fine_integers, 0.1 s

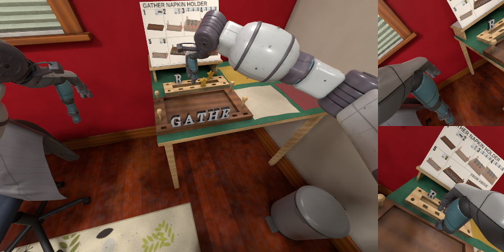R 854 -175 124, 6 0 -100, 100 0 6, 28, tips 21 33 153, 30 82 154, 5 82 155. L 730 279 135, 0 0 -100, -100 0 0, 119, tips 22 14 152, 30 -130 154, 6 -130 154. Base. Camera 256 -18 459, 65 -15 -75, -23 -97 0
85402,-17538,12354,21873,21930,645,2843,2143,3333,15326,3011,8241,15424,537,8191,15474,73044,27853,13511,-22216,22206,18,11900,2153,1362,15191,2989,-12964,15358,579,-13013,15448,0,0,0

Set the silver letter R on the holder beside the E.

89081,-15933,12355,21715,22011,739,2846,2163,3341,15328,3008,8246,15422,539,8197,15471,73049,27863,13524,-22220,22216,-4,11900,2152,1362,15191,2989,-12964,15358,579,-13012,15448,9,3,0
